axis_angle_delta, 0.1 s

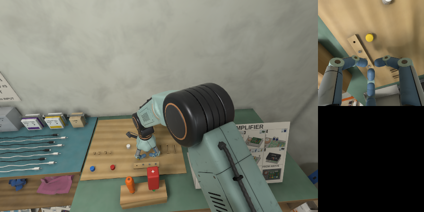R 481 259 70, -1 -1 -100, 61 -79 0, 19, tips 0 -17 132, 15 9 133, -15 9 133. Base. Camera 55 209 762, 75 -1 -66, -2 -100 0

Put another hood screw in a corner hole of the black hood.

position: -2.4 2.1 -1.2; rotation: 0.09 -0.09 -0.99 5.5; gripper: 1.9; thumb: 0.0 0.1 0.0; index: 0.0 0.0 0.0; middle: 0.0 0.0 0.0
base: 0.0 0.0 0.0
